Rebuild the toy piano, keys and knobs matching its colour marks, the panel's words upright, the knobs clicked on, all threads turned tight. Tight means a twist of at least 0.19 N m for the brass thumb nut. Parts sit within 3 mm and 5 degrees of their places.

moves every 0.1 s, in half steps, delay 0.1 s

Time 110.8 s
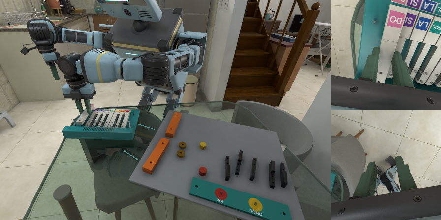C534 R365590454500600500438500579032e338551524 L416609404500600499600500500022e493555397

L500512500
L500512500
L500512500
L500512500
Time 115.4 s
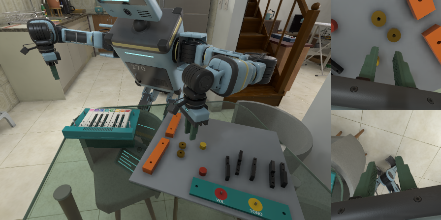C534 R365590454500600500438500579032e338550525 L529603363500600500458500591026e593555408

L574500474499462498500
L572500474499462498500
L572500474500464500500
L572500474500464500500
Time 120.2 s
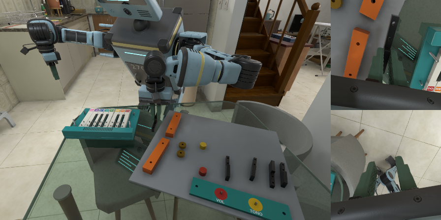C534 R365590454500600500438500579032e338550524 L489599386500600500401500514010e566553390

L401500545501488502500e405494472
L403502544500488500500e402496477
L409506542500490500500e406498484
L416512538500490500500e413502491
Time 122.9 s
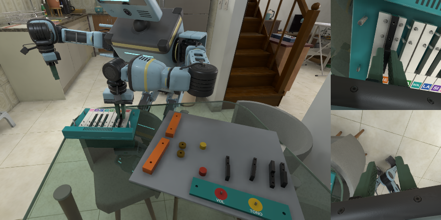C534 R365590454500600500438500579032e338550524 L456612401498600501400498500010e533559385

L500506500
hold
hold
L500500500500500500504
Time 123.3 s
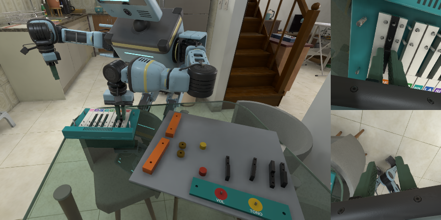C534 R365590454500600500438500579032e338550524 L456613401497600501400497501010e533559385

hold
L500498500
L500482500
L506466498
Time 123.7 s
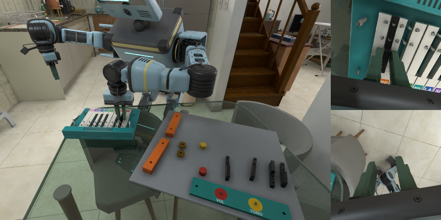C534 R365590454500600500438500579032e338550524 L456611401497600501400497500014e533558385

L527458487500502500500
L553460474500506500507
L577474464500508500500
L592488459500508500500
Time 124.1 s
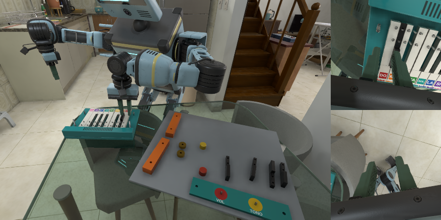C534 R365590454500600500438500579032e338550524 L469603395497600500400497505021e544555385

L597496456500508500500e603496519
L597500456499510498500
L595500456499510498500
L595500456502508499500
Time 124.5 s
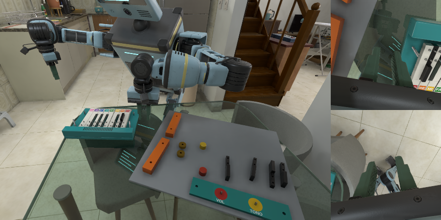C534 R365590454500600500438500579032e338550525 L490603385498600500401498512021e566555390

L597500456502508499500
L598500458499510498500
L596500458499510498500
L595500456500508500500e563494545
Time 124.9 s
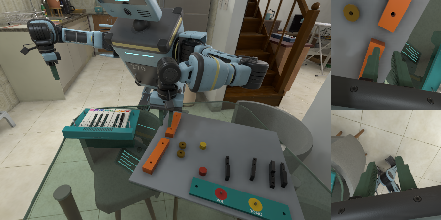C534 R365590454500600500438500579032e338550525 L509603376498600501402498518021e583557399

L596500454500508500500
L597500456499510498500
L595502456499510498500
L595500456499510498500
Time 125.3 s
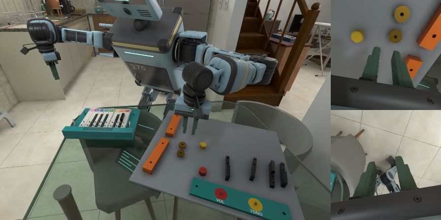C534 R365590454500600500438500579032e338550525 L532603365499600501403499526021e595556409

L595500456499508498500
L597500456500508500500
L597500456500510500500
L595500456497510499500
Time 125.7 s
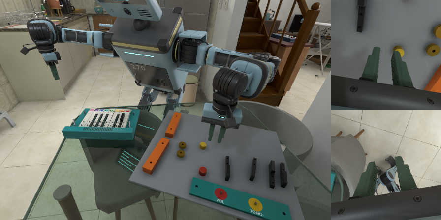C534 R365590454500600500438500579032e338550525 L551603356499600501405499531021e601557415

L595500456497510499500
L595500456499510498500
L593502457500508500500
L589504458500508500500
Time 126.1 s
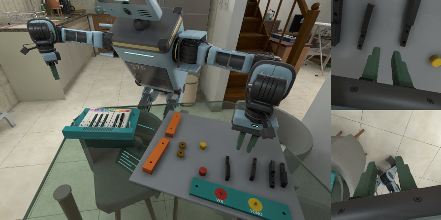C534 R365590454500600500438500579032e338550525 L575603345499600501408499538021e602557417

L584508460499508498500
L573514466499508498500
L553522474499506498500
L531524486
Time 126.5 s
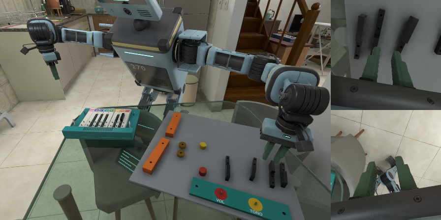C534 R365590454500600500438500579032e338550525 L588606339500600501410499543021e600558415

L513516494e501498502
Le501496504
hold
hold
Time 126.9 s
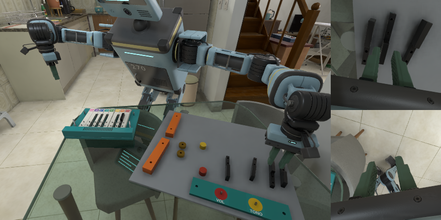C534 R365589454500600500438500579032e338550525 L589608338500600500410500543021e600558414

L501514497
L501526497
L501530497
L500526500
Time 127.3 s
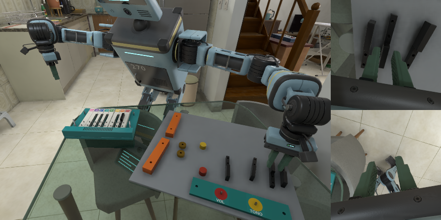C534 R365590454500600500438500579032e338550525 L590613338500600501410500543021e600559414

hold
L500504500
hold
L500500500500500500487
hold
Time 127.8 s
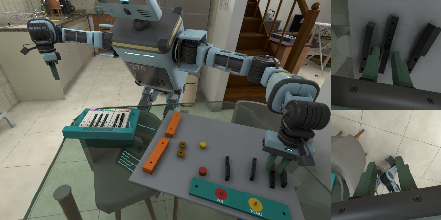C534 R365590454500600500438500579032e338550525 L590615338500600500410500543014e600559414

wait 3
L500500500500500500497
hold
hold
L500482500
L498462501
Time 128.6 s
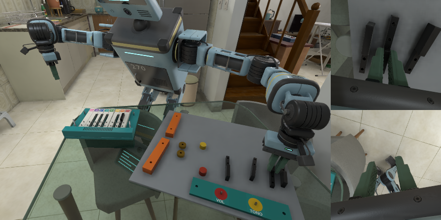C534 R365590454500600500438500579032e338550525 L590613338500600501410500543010e600559414

L483442506
L465434516500498500500
L439448526500494500500
L417470536500492500500
